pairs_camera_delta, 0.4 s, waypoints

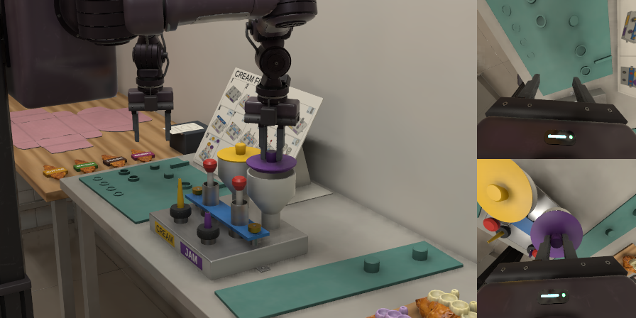R 72 -11 1693, 0 94 33, 97 8 -24, 23. L -218 -59 1978, 0 94 33, 99 -4 10, 66. Base. Camera 1613, -1 -94 -33

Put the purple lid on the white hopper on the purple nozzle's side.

R: position x=+0 y=+16 z=+5 grip=-23 | L: position x=+0 y=+0 z=+0 rotation rx=+0.0 ry=+0.0 rz=+0.0 | base forward=+0 left=+0 turn_left=+0.0
